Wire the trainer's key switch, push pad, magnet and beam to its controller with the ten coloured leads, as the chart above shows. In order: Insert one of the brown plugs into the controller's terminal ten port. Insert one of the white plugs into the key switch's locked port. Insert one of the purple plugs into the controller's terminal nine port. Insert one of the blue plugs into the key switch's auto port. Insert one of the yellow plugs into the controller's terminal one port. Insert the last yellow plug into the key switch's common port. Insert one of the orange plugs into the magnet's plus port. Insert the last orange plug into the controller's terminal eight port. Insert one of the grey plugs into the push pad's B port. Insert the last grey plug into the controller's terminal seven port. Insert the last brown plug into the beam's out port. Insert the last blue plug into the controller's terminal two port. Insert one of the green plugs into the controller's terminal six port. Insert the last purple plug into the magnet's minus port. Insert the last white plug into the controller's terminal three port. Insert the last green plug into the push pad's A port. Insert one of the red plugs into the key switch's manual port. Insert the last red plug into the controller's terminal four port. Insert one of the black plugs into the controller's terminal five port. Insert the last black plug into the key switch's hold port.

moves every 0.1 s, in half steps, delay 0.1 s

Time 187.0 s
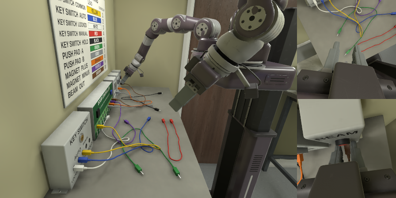C521 R451589570442582500501500600021e515489538 L516541351453582533557500582031e553428349

hold
hold
hold
hold
hold
hold
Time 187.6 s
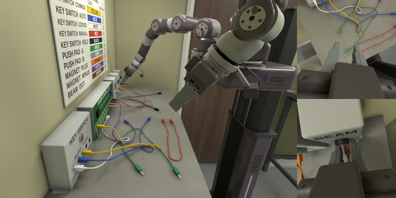C521 R451589570442581500501500600021e515490538 L516541351453582533557500582031e553428349

hold
R502498498
R502496496
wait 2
R502498500
R504496500 L500500504500502500500
R516480499 L492508527500512500500
R530462498502500500500 L480518556500522500500
